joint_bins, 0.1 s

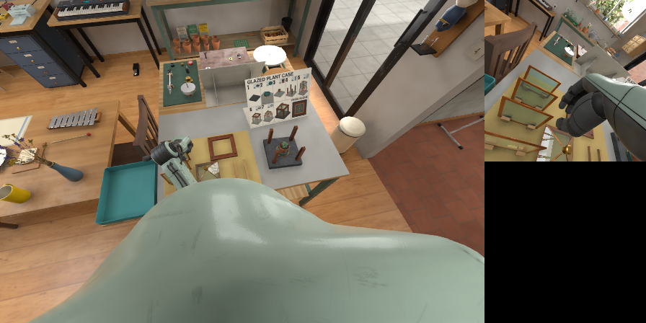R joints -25 8 108 -23 -85 33, 584 166 178, 2 -2 -100, 98 -22 2, 20, tips 19 36 149, 31 76 150, 8 76 150, -13 48 80. Torso joints 773. Camera 92 -15 934, 45 -11 -89, -23 -97 0

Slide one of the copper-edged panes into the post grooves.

123 130 123 131 133 124 45 128 128 128 128 128 128 128 128 128 128 128 128 128
